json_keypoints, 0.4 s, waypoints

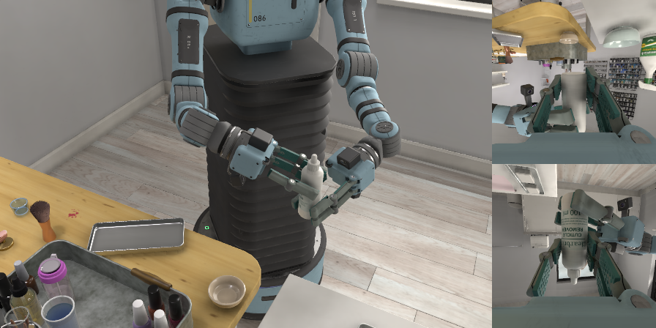R 599 -109 192, 54 77 -34, -82 58 0, 41. L 599 -108 135, 38 -89 -26, 92 39 0, 38. Camera 1219 -423 721, -78 24 -58, 29 96 0
{"right": {"points": [534.4, -201.4, 233.2, 624.2, -126.9, 192.0, 574.5, -91.8, 191.9]}, "left": {"points": [553.7, -1.4, 166.0, 626.1, -96.5, 134.8, 572.4, -119.4, 134.7]}}

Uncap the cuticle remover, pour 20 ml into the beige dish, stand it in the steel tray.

{"right": {"points": [533.9, -202.3, 233.8, 629.8, -132.0, 192.8, 568.0, -88.4, 192.5]}, "left": {"points": [553.7, -1.2, 166.4, 620.6, -98.6, 135.3, 577.8, -116.9, 135.1]}}
